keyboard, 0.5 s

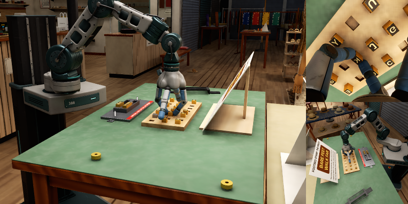R 70 364 1187, 0 100 0, 94 0 -33, 16, tips 0 -17 158, 124 0 138, 0 17 158, -124 0 138. Base. Camera 400, 0 27 96, 100 0 0

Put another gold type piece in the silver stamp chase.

> a5 r34 w3 q4 x15 thumb 0 2 -1 index -4 0 5 middle 0 0 -2 ring 4 0 4
